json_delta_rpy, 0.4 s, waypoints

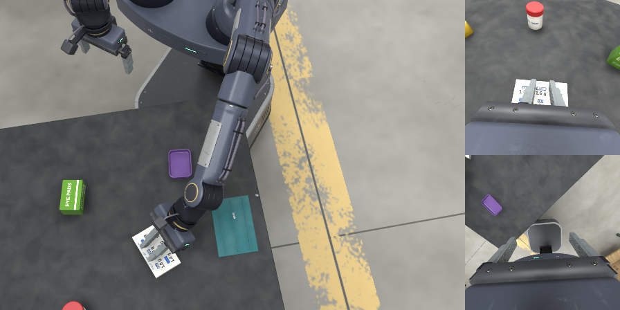R 446 -3 249, 0 0 -100, 0 -100 0, 110. L 756 276 32, 62 -34 -71, -48 -87 0, 27. Camera 995 586 1383, -38 -17 -91, -47 88 3

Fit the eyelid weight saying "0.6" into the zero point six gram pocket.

{"right": {"position": {"x": -0.1, "y": 0.4, "z": 0.6}, "rotation": {"roll": 0.0, "pitch": -0.1, "yaw": 0.0}}, "left": {"position": {"x": -48.7, "y": 31.1, "z": 36.3}, "rotation": {"roll": 1.3, "pitch": 2.6, "yaw": 7.2}, "grip": 0.13}}
